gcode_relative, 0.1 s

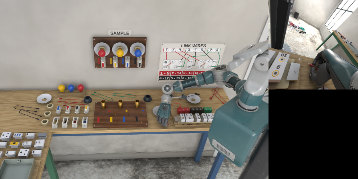R 448 -39 847, -13 4 -99, -54 83 10, 0, tips 18 36 106, 19 56 108, 7 43 75, -10 40 66, -21 39 59. Base. Camera -174 769 1916, 59 -51 -63, -63 -77 3

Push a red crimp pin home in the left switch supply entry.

M100 (thumb) 0.0 -1.5 0.0
